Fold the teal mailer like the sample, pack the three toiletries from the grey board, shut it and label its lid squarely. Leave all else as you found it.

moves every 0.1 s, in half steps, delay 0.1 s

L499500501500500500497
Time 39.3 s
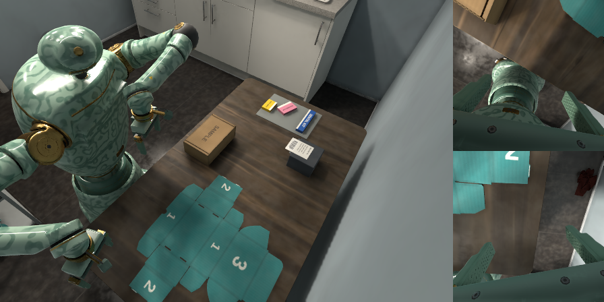C552 R415712305500600501474501403110e345643300 L437697411500600501474501403110e468627475

L516492524500492497500
R499498501 L543482559500482494496
L560474584500474492500
L563472590501472490497
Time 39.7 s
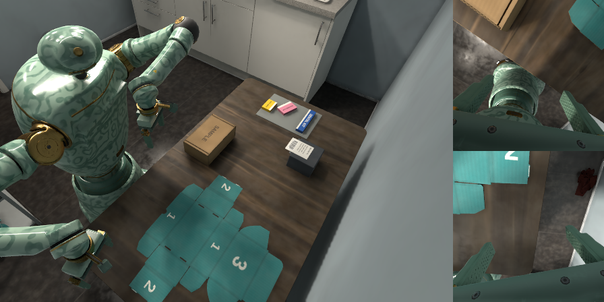C552 R415712305500600501474501403110e345643300 L443694419502600501482501402103e468625482

L565472588501472490500
L565472588501472490496e481496605
L565472591501470490500
L568472591501470490497
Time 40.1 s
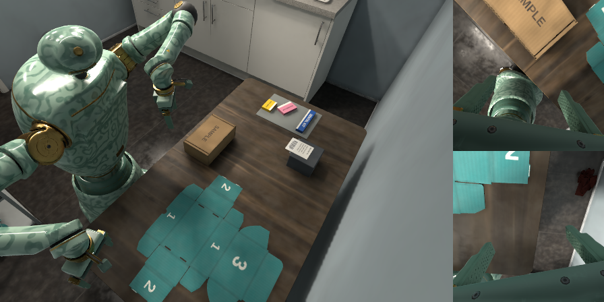C552 R415712305500600501474501403110e345642300 L457688438509600502503501400096e465622505

L566472590501472490500
L566472590503472489497
L565472591503470489500
L565472591501470490500
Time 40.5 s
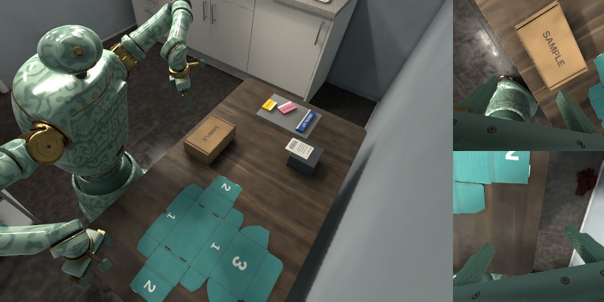C552 R415712306500600501474501403110e345642300 L471683457515599505525501403090e457624525

L549480567501478493500
L522490532
L504496507503498497500
L500498500
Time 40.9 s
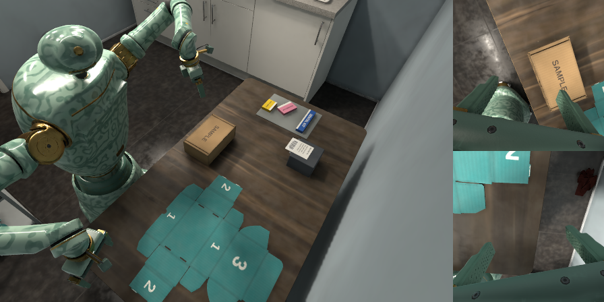C552 R415712306500600501474501403110e345642300 L479680468518598507536500407090e452626535

hold
hold
R503500503501502499500
R507502510504504496500e500514497
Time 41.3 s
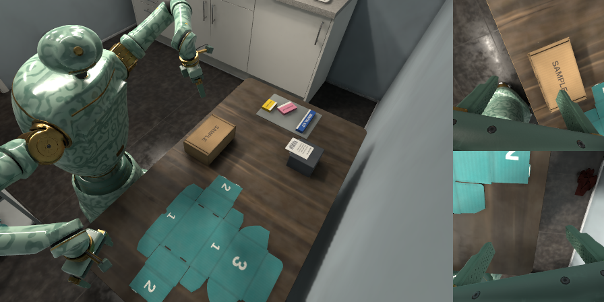C552 R416712306500600501474501403110e345642300 L479680469519598508536500407090e452626535

R513502518507504496500e499528493
R517502525511506494500e503536491
R524502532513508493500e507540490
R533500541514508491500e514544489
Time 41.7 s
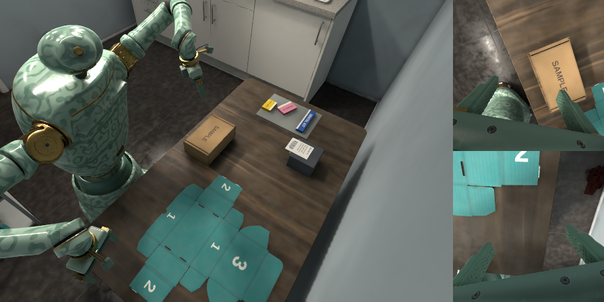C552 R419712310504600507470508405110e345647298 L479680468519598508536500407090e452626535

R539496549515506493500e524546487
R544492555515504493500e531546486
R550486560515502493500e542544488
R555478567514500491500e554542488
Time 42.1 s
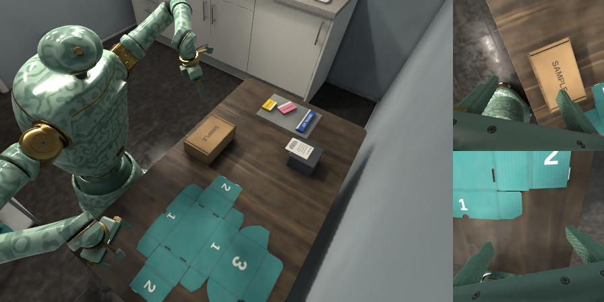C552 R427711320510598518467520408110e350657296 L479680468519598508536500407090e452626535

R555472570513498493500e562532488
R555464573508496494500e572518492
R550456572503494494500e579502496
R543452570499494496500e581490501
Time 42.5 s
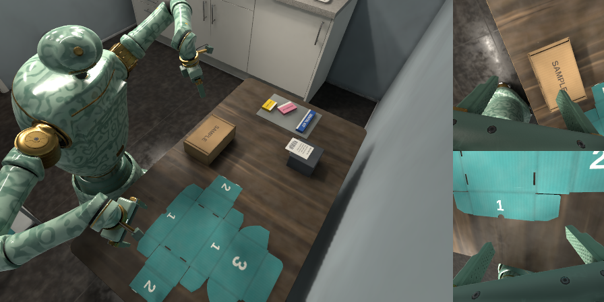C552 R439705336514596525470528409110e363664294 L479680468519598508536500407090e452626535

R538448565494494497500e582478505
R532448559489494497500e576464508
R526448551486494497500e571452513
R519450544484496496500e558442518
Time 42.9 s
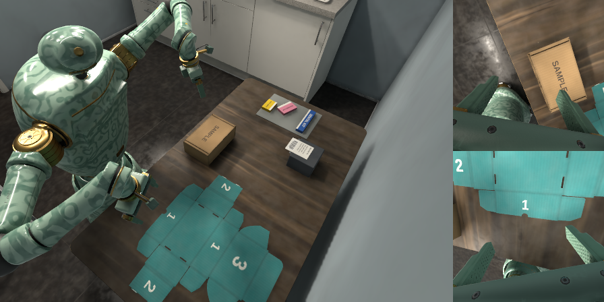C552 R446695349514597520475523406110e381660295 L479680468519598508536500407090e452626535

R515454537482498496500e553442521
R512456528480500495500e543440522
R509462520480500495500e533446521
R504466516483502495500e521450521
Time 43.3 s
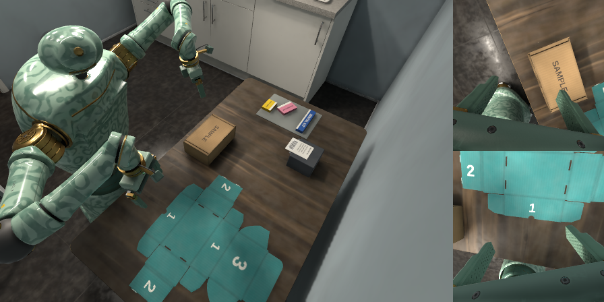C552 R450685356517598506476510403110e392647299 L479680468519598508536500407090e452626535

R500474511484502496500e517456520
R500480506489502497500
R500486503493502499500
R501490501
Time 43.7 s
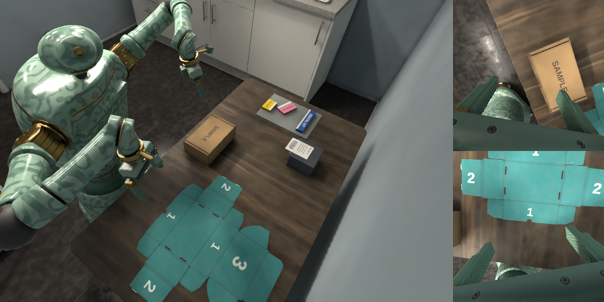C552 R450680358520598496475501403110e396638303 L479680469519598508536500407090e452626535

R499496501499500499500
hold
hold
hold
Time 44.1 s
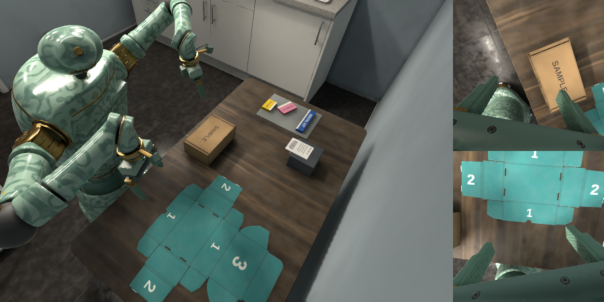C552 R450680358520598495475500403110e397637303 L479680468519598508536500407090e452626535

R500496500 L499496501
R499486501e493480504 L497486500499500499500e496488501
R496472501e487462507 L497472500e489470500
R494458500499500499500e485452507 L496458501e483454497
R497450500e485448510 L496448501e482446496
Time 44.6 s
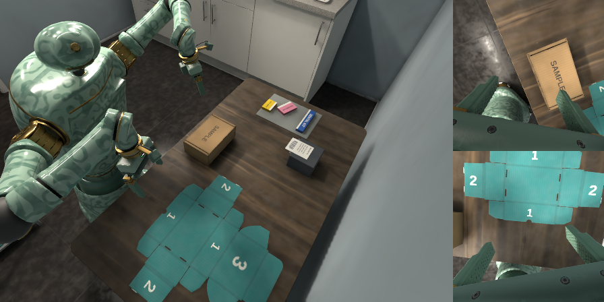C552 R450675358520598495475500403110e395633304 L479675469520598507537499407090e450623535

R500446500e485446510 L497446500e482444496
R497452500e487452507 L497454500e484450496
R497458500e489456506 L500458500e487454496
R500464500e490458507 L500462500e490458496
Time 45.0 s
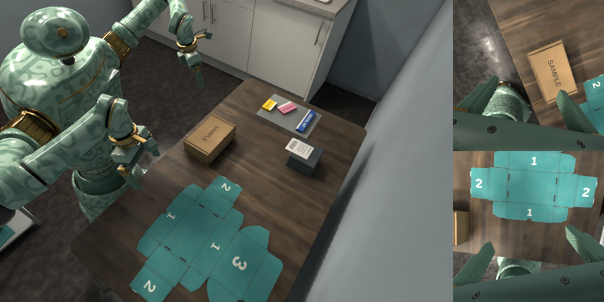C552 R449665358521598494475500403110e392621306 L478665469520598507536499407090e446612534

R500464500e490458507 L500462500e490458496
R500462500e490458507 L500462500e489456497
R500460500e492458506 L500462500e489456497
R500460500e492458506 L500460500e490456496
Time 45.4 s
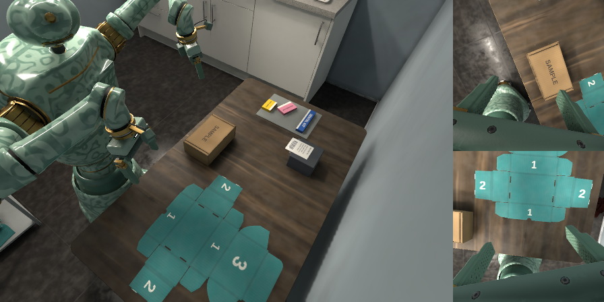C552 R450657358521598495475500403110e390612308 L478657469519598507537499407090e444602533

R500462500e492458506 L500460500e490456496
R500462500e492458506 L500462500e490456496
R500464500e493458507 L500466500e493458496
R500474500e494462506 L500474500e496460496
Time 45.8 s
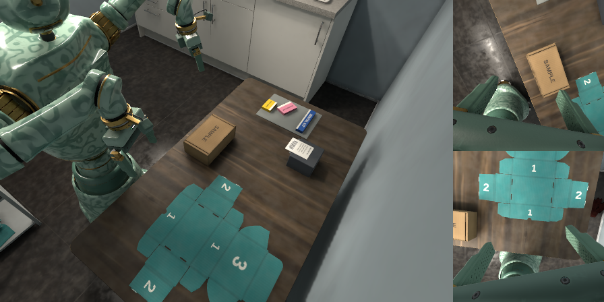C552 R450648358521598495475500403110e389603309 L479648468519598507537500407090e442593532

R501488499e497478503 L500488500e497474494
hold
hold
R500496500500500500500 L503496500500500500500
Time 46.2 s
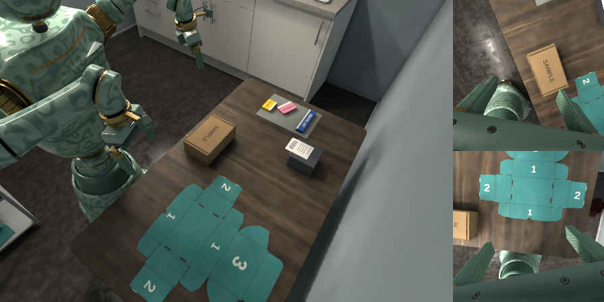C552 R450647358520598495475500403110e388598310 L479646468519598507536500407090e441587531

L499496501
hold
B500498495
B500494484
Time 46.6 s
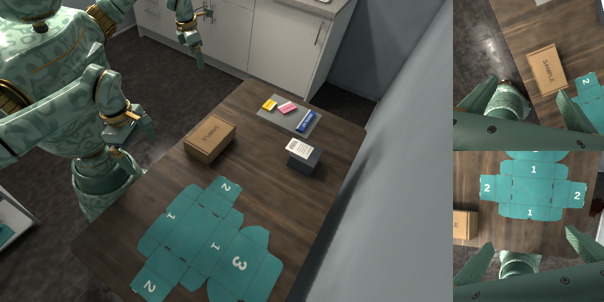C552 R450646358520598495475500403110e388598310 L479646468519598507536500407090e441587531

B499488470
B499483457
B499479445
B498475435
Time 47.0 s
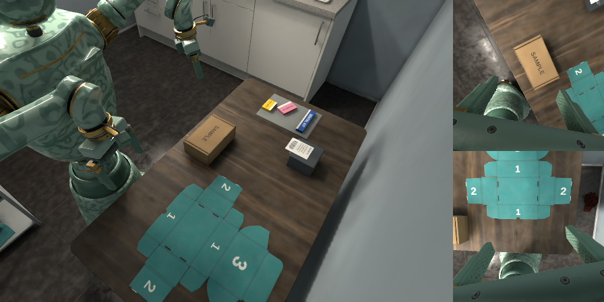C552 R440646344520598492465500406110e376598304 L479646450520598505527500404090e447587520

B498472429
B498471426
B497471426
B497472428
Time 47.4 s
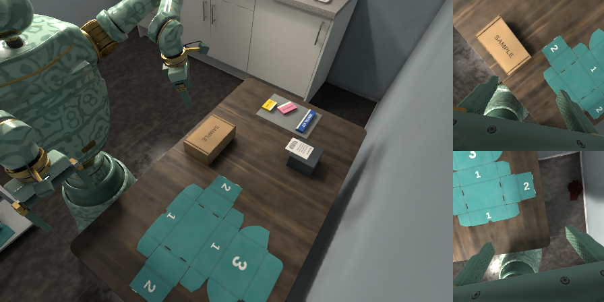C552 R413646316518598489446500416110e344598291 L475646412521598501506500400090e458587488

B498475433
B499478442
B499482453
B499487466
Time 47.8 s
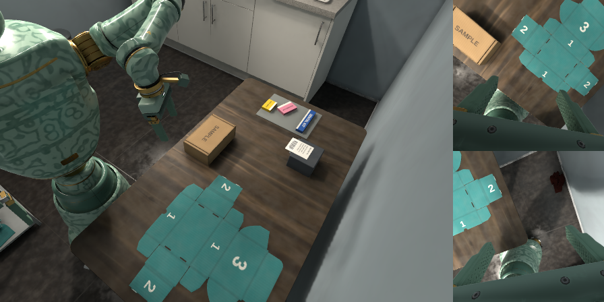C552 R385646297515598486431500427110e311598286 L464646380521598497487500401090e461587457

B499492480
hold
hold
hold
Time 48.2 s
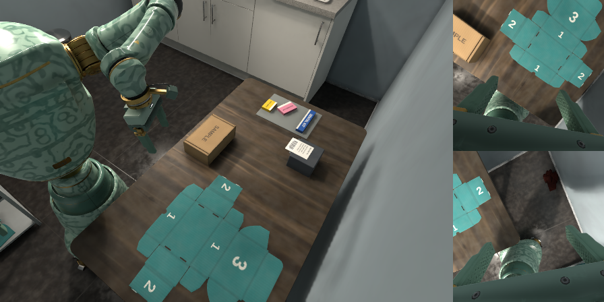C552 R377646294515598485428500431110e299598286 L460646372520598496482500402090e461587446

hold
hold
hold
hold
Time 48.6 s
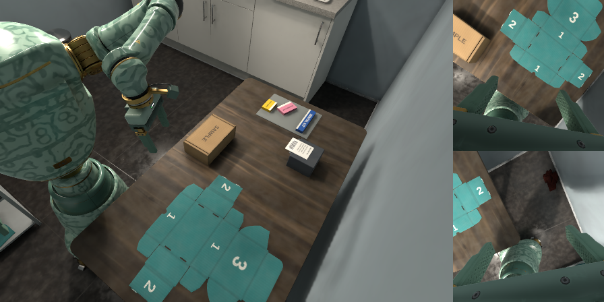C552 R377646294514598485428500431110e299598286 L460646372520598496482500402090e461587446

R533532521500496500490 L509546506499508501489
R565568539501492499479 L518594510497516503479
R584584549503492500500 L527616512497518503500
R583582550504492499490 L526612511497518503489
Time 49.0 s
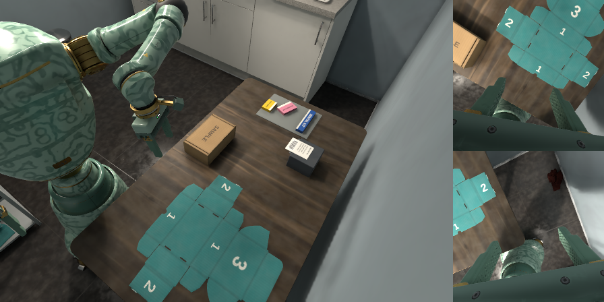C552 R386655299515598486430501429089e307600285 L462659374519598494475499403069e465594447

R578580551503492497500 L520610511496518501500
R577580550503490497490 L520610511496520501489
R581580549503490497500 L523610511494520503500
R581580549503492497489 L524612512496518504489
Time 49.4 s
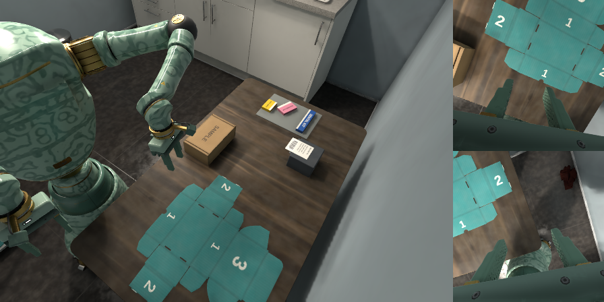C552 R403673310516598490434503425069e327608285 L467683376515598489461496408047e470609451

R580580550503492497500 L523610511497518503500
R580580550503490497490 L520608508496518501489
R580582550503490497500 L516604501496514501500e504548490
R580582550503492497490 L513598493497510503487e504542473
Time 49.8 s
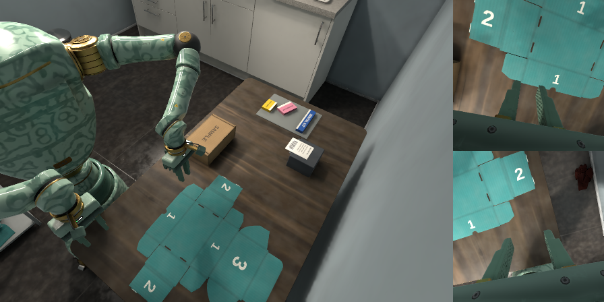C552 R420690320517598493439505421048e346619291 L472707378511598485450493414025e472623453

R580580547501492496500 L505590480499508504500e504540459
R578580546501490496488 L501584473499504504488e502540452
R570580543503492497500 L498578467
R563580539504494499487 L498568467497500503500
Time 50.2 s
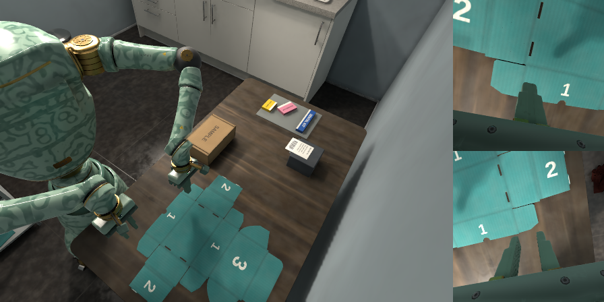C552 R437708330518598496444507417026e361633303 L473727374507598484446491416000e472632445

R553578532504496499500 L497540477
R544578526501496499487
R537578522501498499500 L499498499500500500500
R531572519503500500500
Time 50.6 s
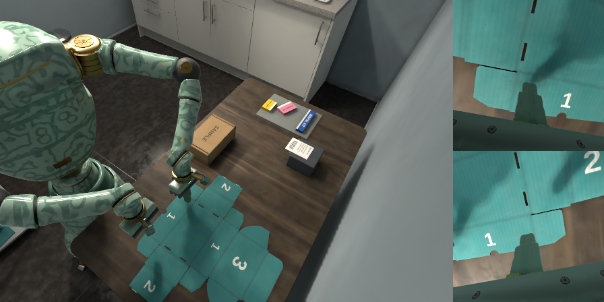C552 R447725337517599500446509416000e370647318 L472734371506598483446489416000e472637438

R517544511
R507514504
R501500499
hold
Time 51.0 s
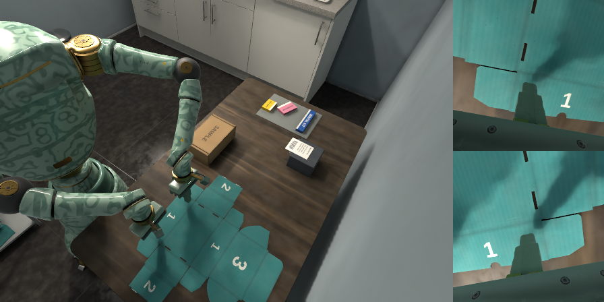C552 R451733339517599501446510417000e374654329 L472734371506598484446489416000e472637438

hold
hold
R501516493 L500510500
R503532486 L501522499500502500500
R501532490 L501522499
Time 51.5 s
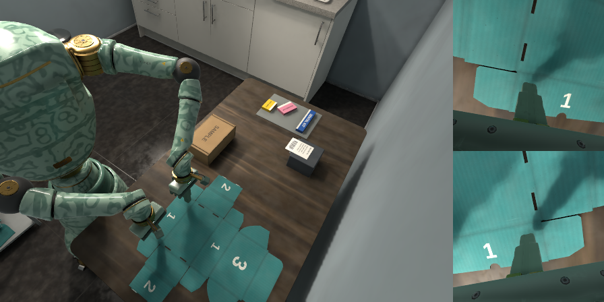C552 R451735338517599501446510417000e374655330 L472735370506598484446489416000e472638438

R500518497 L500516500
R499518499
R496518499 L497508500
R475518500 L475506503
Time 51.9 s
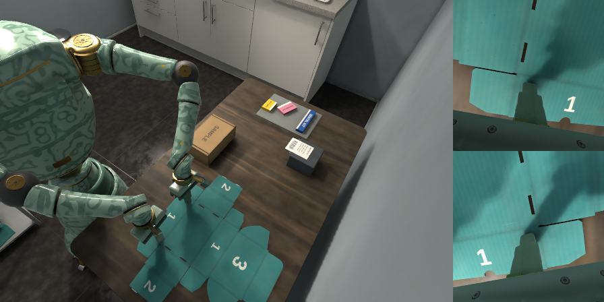C552 R451738337517598501446510417000e375657335 L473738370506598483446489417000e471640436

R446520503500502500500 L449506506
R424520507e454496407 L428508508501502501500
R415522509e455494420 L424510509
R417522511503502503500e457496435 L425510508
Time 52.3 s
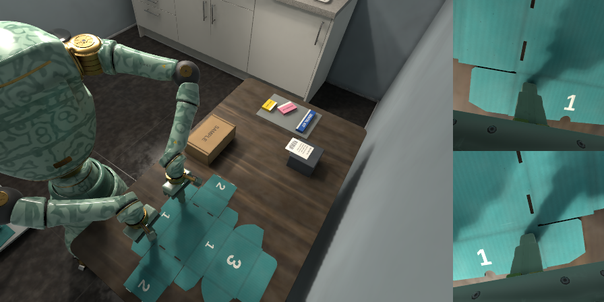C552 R444737338519598500445511417000e369656320 L465738371507598484445490417000e471640437

R417524511e458498448 L424510509500502503500
R414524511e460500455 L421510509
R412524509 L420510511501502504500
R415524509501502504500 L422510508e495516476
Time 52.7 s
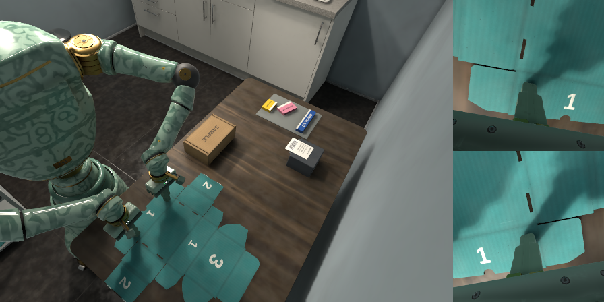C552 R428737339520598500445511417000e360652307 L450738373507598483444490418000e471641435

R414524511 L422510508500502503500
R411526511501502507500 L420510511
R417524511 L425510508500502503500
R438526509503502506500 L448510505
